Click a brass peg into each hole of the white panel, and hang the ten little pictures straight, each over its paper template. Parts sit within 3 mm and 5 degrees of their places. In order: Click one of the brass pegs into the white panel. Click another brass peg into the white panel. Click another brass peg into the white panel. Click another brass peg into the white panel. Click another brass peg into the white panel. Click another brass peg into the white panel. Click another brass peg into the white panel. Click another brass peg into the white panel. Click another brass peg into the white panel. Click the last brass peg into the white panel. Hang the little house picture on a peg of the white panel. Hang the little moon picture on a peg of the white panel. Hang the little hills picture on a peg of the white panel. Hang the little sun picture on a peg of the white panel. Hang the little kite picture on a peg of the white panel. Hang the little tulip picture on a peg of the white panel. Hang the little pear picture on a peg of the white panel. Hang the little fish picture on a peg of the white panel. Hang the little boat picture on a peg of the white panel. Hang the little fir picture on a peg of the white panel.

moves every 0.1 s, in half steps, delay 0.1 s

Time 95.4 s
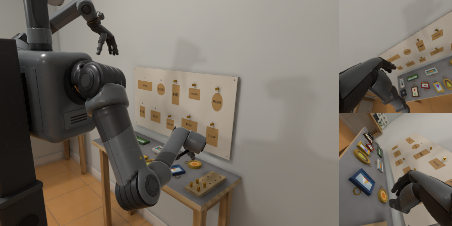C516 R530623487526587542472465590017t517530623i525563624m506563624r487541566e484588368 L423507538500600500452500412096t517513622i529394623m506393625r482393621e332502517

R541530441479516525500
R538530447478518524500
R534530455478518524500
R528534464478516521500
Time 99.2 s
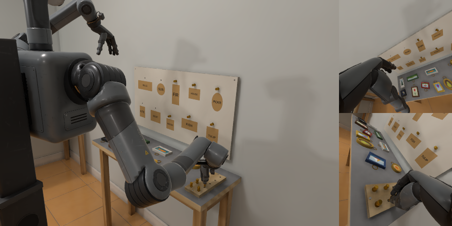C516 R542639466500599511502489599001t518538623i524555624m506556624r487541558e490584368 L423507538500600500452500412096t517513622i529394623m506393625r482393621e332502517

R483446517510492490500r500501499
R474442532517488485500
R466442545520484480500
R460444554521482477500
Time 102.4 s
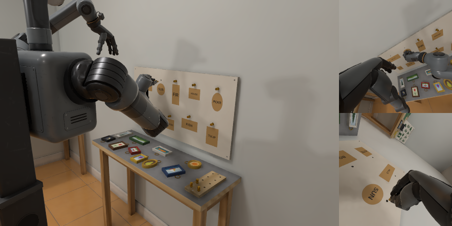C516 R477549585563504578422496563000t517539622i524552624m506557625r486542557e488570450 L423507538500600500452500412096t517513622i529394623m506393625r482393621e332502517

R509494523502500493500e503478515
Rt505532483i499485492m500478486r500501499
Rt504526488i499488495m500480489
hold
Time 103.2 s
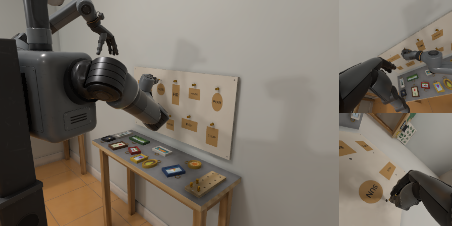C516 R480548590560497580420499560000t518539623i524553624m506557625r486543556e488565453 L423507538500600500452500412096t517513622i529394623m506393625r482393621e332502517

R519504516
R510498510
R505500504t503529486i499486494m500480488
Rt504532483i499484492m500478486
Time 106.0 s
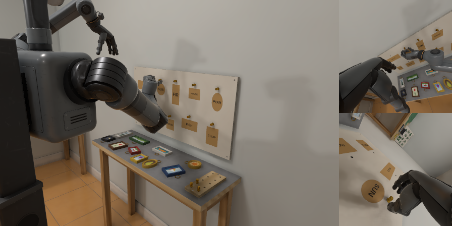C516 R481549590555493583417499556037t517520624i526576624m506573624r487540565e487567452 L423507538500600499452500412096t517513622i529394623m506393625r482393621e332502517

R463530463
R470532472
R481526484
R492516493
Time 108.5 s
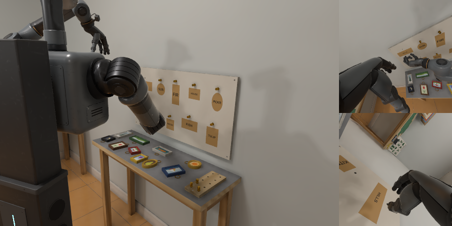C516 R451556605542493590409499542032t517523624i526571625m506571625r487540566e484576472 L410507553500600500467500406096t517513622i529394623m506393625r482393621e323502519

R492506466495500511500
R499512448491500519500t500504500i499494500m500495500
R511516437486500525500t500504500m500496500
R519522431484500529500t500503499m500498499
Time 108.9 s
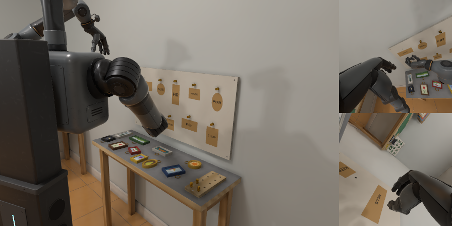C516 R450558598542500591410493542024t517526624i525566625m506567625r487540566e488578467 L409507554501600499467500406096t517513622i529394623m506393625r482393621e323502519

R528528430484500532500t501513497i499493498m500493498r500500498
R537532426484502532500t500501500i500498500m500499500r500500501
R544534421482504530500t501508498i500495499m500496499r500500499
R547536419484506529500t499495502i500503501m500502501r500500501
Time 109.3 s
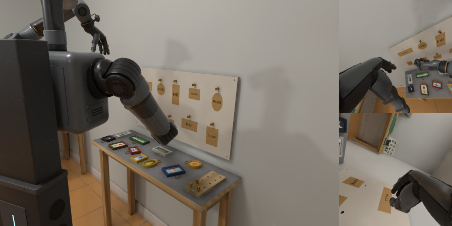C516 R456565583540521589413478544010t518535622i525560624m506561624r487540566e498582454 L409507554501600499467500406096t517513622i529394623m506393625r482393621e323502519

R550536419486506528500t499496501m500502501
R554538421484506526500
R554540421485506523500
R555540423486508522500
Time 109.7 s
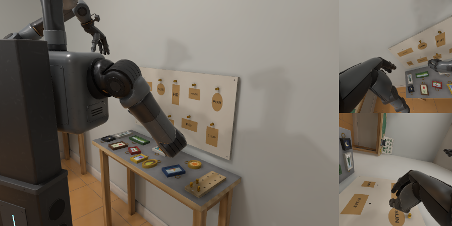C516 R467574565537539584421466550016t517530623i525563625m506563625r487540567e505585436 L409507554501600500467500406096t517513622i529394623m506393625r482393621e323502519

R556538424486508522500
R556540424486508522500
R557540426486508522500
R557542426485510521500
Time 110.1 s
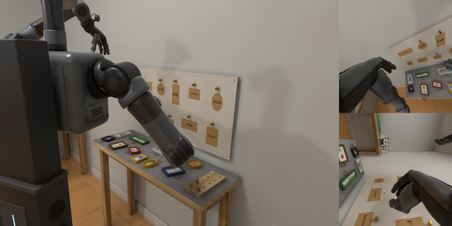C516 R478583547533554578430458558017t517530623i525563625m506563625r487540567e510583415 L409507554501600500467500406096t517513622i529394623m506393625r482393621e323502519

R556542427486510518500
R557542429486510518500
R559542428486510518500
R559542428486510518500
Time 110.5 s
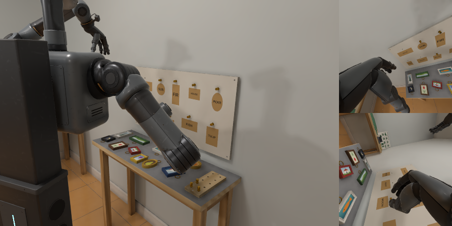C516 R491593531528567569441455567017t517530623i525563625m506563625r487540567e512576396 L409507554501600500467500406096t517513622i529394623m506393625r482393621e323502519

R557544429484512519500
R558544430484512519500
R558544430486512518500
R559546432483514517500
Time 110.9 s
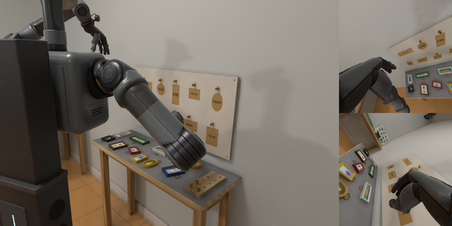C516 R503602515523578559453456577017t517530623i525563625m506563625r487540567e513565381 L409507554501600500467500406096t517513622i529394623m506393625r482393621e323502519

R559548432483514517500
R558548433483514517500
R558548433480516517500
R559548435479518518500
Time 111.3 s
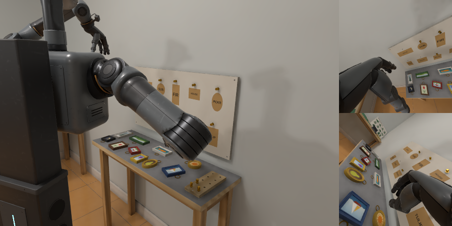C516 R516613499517587547468460586017t517530623i525563625m506563625r487540567e514553372 L409507554501600500467500406096t517513622i529394623m506393625r482393621e323502519

R558550438479518518500
R552550442477518516500
R548550447476520518500
R544548455475520516500
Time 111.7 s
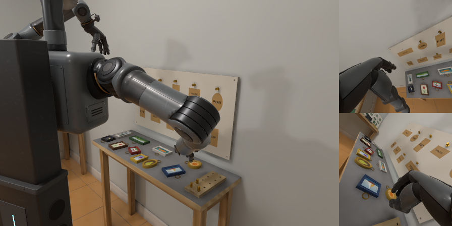C516 R528625484509595530484472595017t517530623i525563625m506563625r487540567e517542371 L409507554501600500467500406096t517513622i529394623m506393625r482393621e323502519

R539548462478518514500
R527544473483514510500
R517536483489508505500
R509520491494504502500
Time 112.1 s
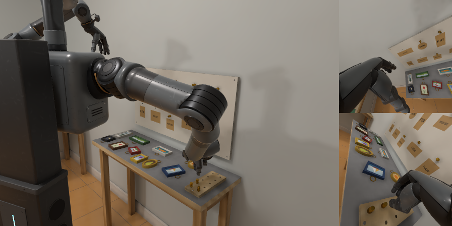C516 R536635475501599514500486599017t517530623i525563625m506563625r487540567e522537376 L409507554500600500467500406096t517513622i529394623m506393625r482393621e323502519

R500506497
hold
hold
hold
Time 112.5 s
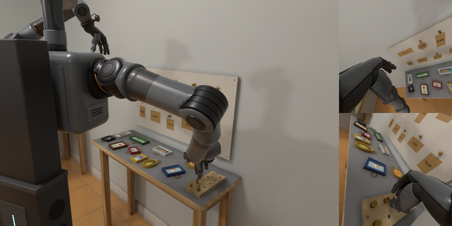C516 R537638474500599511502489599017t517530623i525563625m506563625r487540567e523538377 L409507554500600500467500406096t517513622i529394623m506393625r482393621e323502519

hold
R496512498
R492522496
R492528496
R495530496
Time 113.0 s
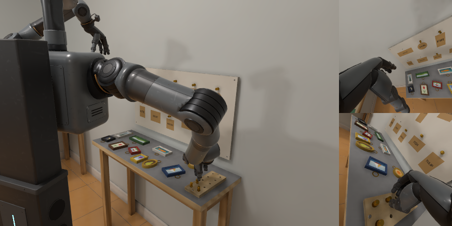C516 R536640474500599511501489599017t517530623i525563625m506563625r487540567e522540377 L409507554500600500467500406096t517513622i529394623m506393625r482393621e323502519

R499530498
R500526500
R500514500
hold
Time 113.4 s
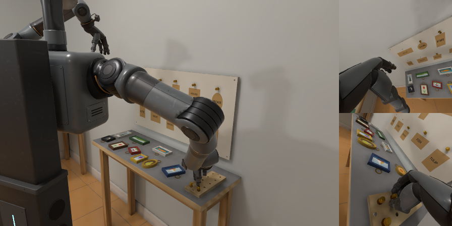C516 R535646474500599511501489599017t517529623i525563625m506563625r487540567e521545377 L409507554501600500467500406096t517513622i529394623m506393625r482393621e323502519

Rt501500501
hold
R500510497
R499500496
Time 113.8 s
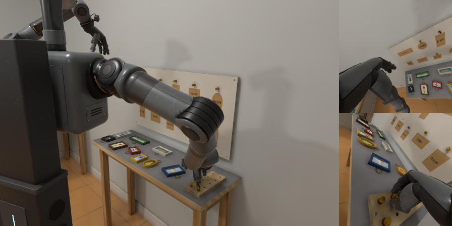C516 R535646473500599511501489599017t516530623i525563625m506563625r487540567e521545377 L409507554501600500467500406096t517513622i529394623m506393625r482393621e323502519

R498488494t501502500i500496500m500497500
R498486497t500505500i499494500m500495500
Ri499494500m500495500
Rt500505500i499494500m500495500
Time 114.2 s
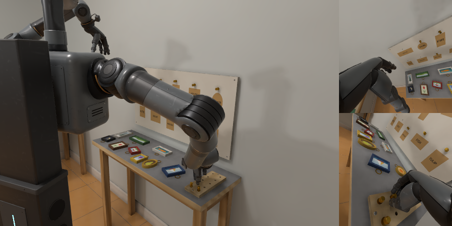C516 R535644473500599511501489599011t517533624i525560625m506561625r487540567e521543376 L410507554500600500467500406096t517513622i529394623m506393625r482393621e323502519

Rt500500499i500498500m500495500
Ri500499499m500494500
Rt501511497i499493498m500496498
Rt503528490i499485495m500491494r500500497
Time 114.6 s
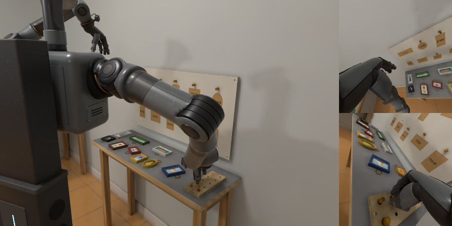C516 R535644473500599511501489599006t516533624i524557625m506556625r487540567e521543376 L409507554500600500467500406096t517513622i529394623m506393625r482393621e323502519

Rt505535485i498482493m500488492
Rt505531485i498481491m500487492r500500497
Ri498480491m500485492r500500497
Rt505530485r500500497
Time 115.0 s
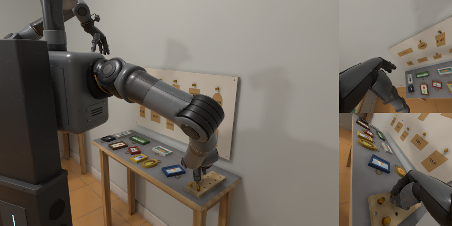C516 R535644473500599511501489599001t517539623i524557626m506556624r487540564e521543376 L409507554500600500467500406096t517513622i529394623m506393625r482393621e323502519

Rm500486492r500500497
R500496500
R499482498r500501497
R500468500
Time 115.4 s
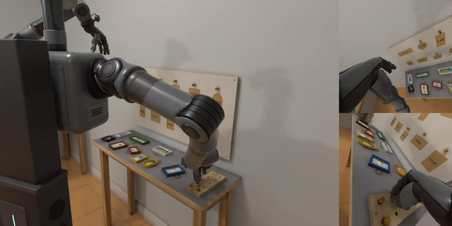C516 R535644473500599511501489599001t517539623i524557625m506556624r487540560e521543376 L409507554500600500467500406096t517513622i529394623m506393625r482393621e323502519

R495460506
R487458517502498499500r500501498
R474460539507494492500
R460462561512492489500
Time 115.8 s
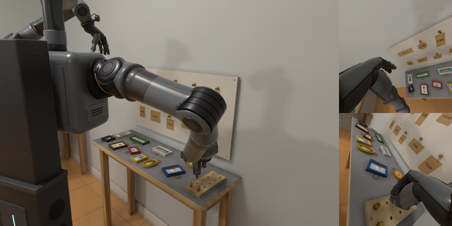C516 R534636474501599511501489599001t517539623i524557625m506555624r487542558e521538375 L409507554500600500467500406096t517513622i529394623m506393625r482393621e323502519

R454464576513490488500
R448468582513490488500
R447470583515490487500
R448470582514488485500
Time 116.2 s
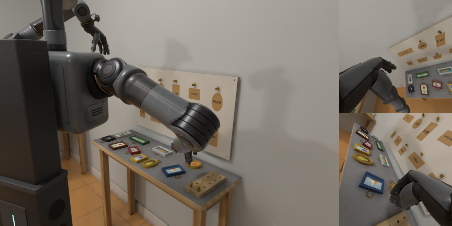C516 R524628490508597521493480598001t517539623i524557625m506555624r487542556e518550376 L409507554500600500467500406096t517513622i529394623m506393625r482393621e323502519

R448472582514488485500
R447472583514490485500
R447472583514490485500
R448472582514488482500
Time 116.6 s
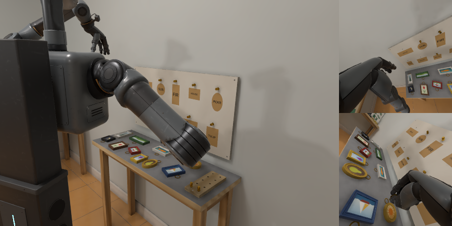C516 R513621509518593532482471594001t517539623i524557625m506555624r487542556e514566384 L409507554500600500467500406096t517513622i529394623m506393625r482393621e323502519

R450474584514488482500
R450474584514490482500
R450474584513490481500t505532484m500485492r500501500
R448474582514488478500t506535481i498478490m500483490
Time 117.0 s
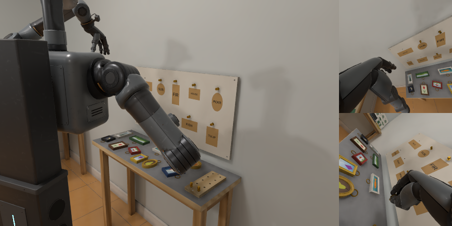C516 R502615528527586543470465589001t517539623i524557625m506555624r487542556e511579399 L409507554500600500467500406096t517513622i529394623m506393625r482393621e323502519

R450476584515488477500t506539477i498475488m500481488
R450476584515488477500t507540476m500480488
R450476584514488475500i498474487
R452476584516488474500
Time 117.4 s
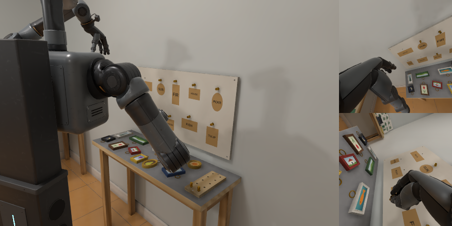C516 R491609547537575554456463582000t516539623i524557625m506555624r486543556e505586416 L409507554500600500467500406096t517513622i529394623m506393625r482393621e323502519

R453478581516488471500
R455480577515490469500
R460482574515490469500
R463484569515490469500
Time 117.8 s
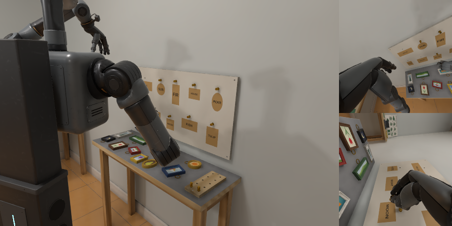C516 R481604566547559565441466574000t516540623i524557625m506555624r486543556e498590433 L409507554500600500467500406096t517513622i529394623m506393625r482393621e323502519

R468486561514492468500
R471488556514494468500
R475488550514494468500
R478490548514494468500e468494541
